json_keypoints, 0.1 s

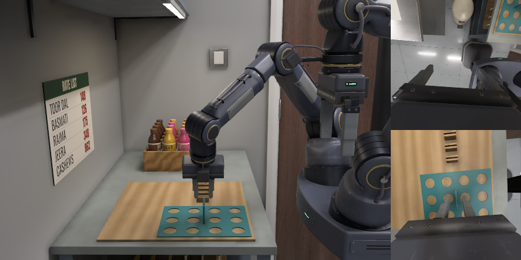R 468 52 94, 1 -34 -94, -100 -2 0, 30. L 218 382 335, 0 0 -100, 0 -100 0, 110. Base. Camera 437 1048 510, 5 -97 -23, -100 -5 -2
{"right": {"points": [467.4, 93.2, 206.7, 493.6, 52.7, 94.0, 443.2, 51.6, 93.9]}, "left": {"points": [218.2, 382.5, 455.4, 218.0, 317.3, 335.5, 218.0, 447.3, 335.3]}, "base": [0.0, 0.0, 0.000]}

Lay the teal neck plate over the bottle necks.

{"right": {"points": [466.4, 93.2, 186.0, 492.6, 52.7, 73.3, 442.3, 51.6, 73.3]}, "left": {"points": [218.3, 382.6, 455.3, 218.1, 317.5, 335.3, 218.1, 447.5, 335.2]}}
